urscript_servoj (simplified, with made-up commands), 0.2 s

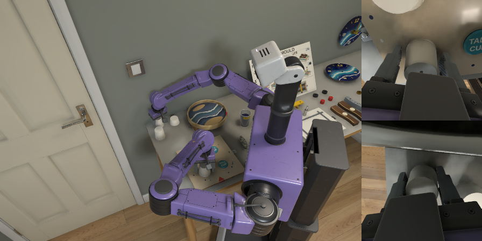R joints 103 35 55 68 -65 -73 87, 668 -313 847, 25 -16 -96, -56 -83 0, 51. L joints 96 12 78 115 -62 -93 58, 318 -49 855, 0 0 -100, -95 -31 0, 68. Torso joints 698. Base. Camera 116 623 1842, 29 -67 -69, -95 -31 -10
right: servoj([1.7987, 0.6097, 0.9611, 1.1848, -1.1395, -1.2667, 1.5190])
right: rq_move(116)
left: servoj([1.6709, 0.2036, 1.3557, 2.0021, -1.0801, -1.6171, 1.0137])
left: rq_move(70)
set_torso([0.698])
set_base([0.000, 0.000, 0.0000])

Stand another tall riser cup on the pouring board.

right: servoj([1.8092, 0.6117, 0.9623, 1.1881, -1.1317, -1.2778, 1.5199])
right: rq_move(121)
left: servoj([1.6817, 0.2049, 1.3624, 2.0046, -1.0658, -1.6222, 1.0148])
set_base([0.000, 0.000, 0.0004])
